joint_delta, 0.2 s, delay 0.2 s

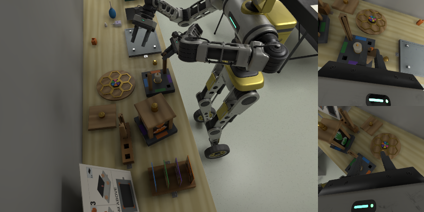R joints 35 27 -14 109 -122 90 -16, 515 -147 257, 46 54 -71, 77 -64 0, 54. L joints 88 -18 -114 98 -137 96 126, 383 -122 163, 76 4 -65, 5 -100 -1, 20. Torso joints 474. Base. Camera 543 707 972, -8 -53 -84, -99 16 -1

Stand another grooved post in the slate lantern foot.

R500500500499500500499500 L493497492493496495502480
